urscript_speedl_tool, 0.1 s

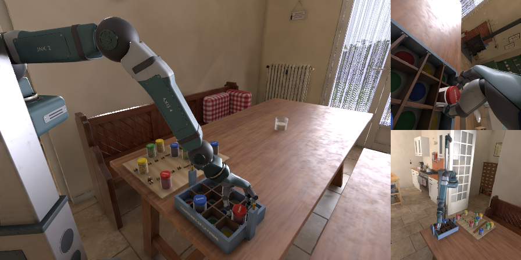R 130 484 488, 8 95 -29, 96 0 28, 51, tips 15 14 124, 24 80 126, 6 80 125. Base. Camera 1303, -1 39 92, 100 2 0

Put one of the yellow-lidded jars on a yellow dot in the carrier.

speedl(in_tool([-0.033, 0.000, -0.104, 0.00, 0.00, 0.00]), a=5)
rq_move(119)
set_thumb([0.000, 0.000, 0.000])
set_index([0.000, 0.000, 0.000])
set_middle([0.000, 0.000, 0.000])
set_base([0.000, 0.000, 0.00])
